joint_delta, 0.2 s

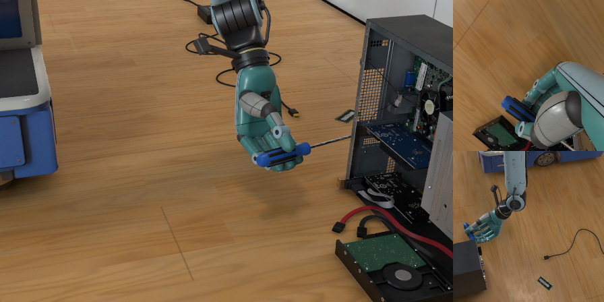R joints -88 90 43 23 -72 42 -43, 470 618 93, 95 21 -22, -20 -13 -97, 18, tips 19 38 148, 25 75 149, 5 74 149, -14 72 145, -33 70 130. Camera 1283 236 573, -83 29 -47, 32 95 3

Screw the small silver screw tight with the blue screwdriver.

R496513493490494514506485t500514496i499491497m500495498r500498499l500500500
